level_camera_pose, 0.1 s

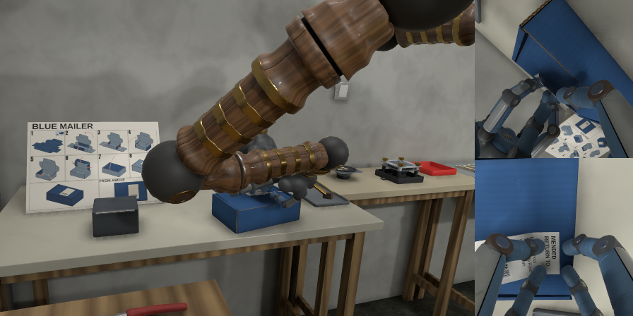R 76 365 1097, 0 100 -1, 27 1 96, 42, tips 0 -31 180, 30 1 179, 0 30 179, -30 0 179. L 124 345 1015, -40 59 71, 29 81 -51, 17, tips 0 19 176, 143 0 160, 0 -18 179, -143 0 160. Base. Camera 457, 1 24 97, 100 -5 0
R519591524500600499527501596042t500500500i500500500m500500500r500500500 L531586504460559571529581449017t500500500i500500500m500500500r500500500 B500500500

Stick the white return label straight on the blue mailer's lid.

R519593525500600499527501596051t500501500i509502504m502510504r499501500 L531586503460559570529581448013t500496498i502500498r498500498
